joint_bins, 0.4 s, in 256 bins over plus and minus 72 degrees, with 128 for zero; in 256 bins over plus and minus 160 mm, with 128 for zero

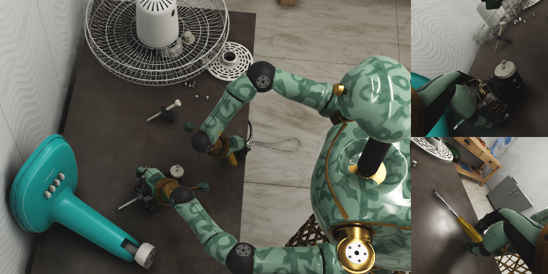R joints 112 10 35 84 136 83 13, 340 -167 15, 1 -2 -100, -85 -52 1, 33, tips 12 16 104, 18 62 105, 3 62 105. L joints 90 11 75 64 84 30 -166, 531 -36 48, 15 -10 -98, -68 71 -18, 71, tips 4 1 104, 19 -84 106, 4 -81 105. Torso joints 569. Camera 373 714 1615, 2 -50 -86, -100 -9 3

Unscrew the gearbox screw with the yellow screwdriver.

139 131 131 132 132 137 128 105 128 128 128 128 128 128 128 128 128 128 128 128 128 128 128 128 177 128 128 128 128 128 128 128 128 128 128
